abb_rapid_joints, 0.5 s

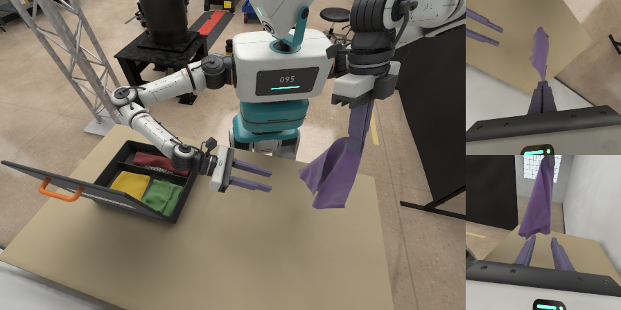R joints 72 75 -81 117 -31 36 -73, 436 -108 232, 22 93 -30, 97 -23 -1, 41. L joints 139 14 -102 82 116 -98 -90, 468 72 412, 32 15 -94, -45 89 -1, 2. Torso joints 394. Base. Camera 746 -230 780, -61 4 -79, 10 99 -2
T_ROB_R: MoveAbsJ [72.4,74.8,-81.3,117.4,-31.4,35.5,-73.1], vmax, fine, tool0;
T_ROB_R: g_MoveTo 41.1;
T_ROB_L: MoveAbsJ [139.0,14.0,-102.2,81.9,115.7,-98.2,-90.1], vmax, fine, tool0;
T_ROB_L: g_MoveTo 1.9;
Set_torso [394.5];
Set_base [0.0,0.0,0.0];

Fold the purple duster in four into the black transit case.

T_ROB_R: MoveAbsJ [71.3,75.2,-80.8,117.9,-30.1,35.8,-75.0], vmax, fine, tool0;
T_ROB_L: MoveAbsJ [136.9,17.8,-98.5,85.2,114.5,-95.6,-104.8], vmax, fine, tool0;
T_ROB_L: g_MoveTo 0.3;
Set_torso [396.1];
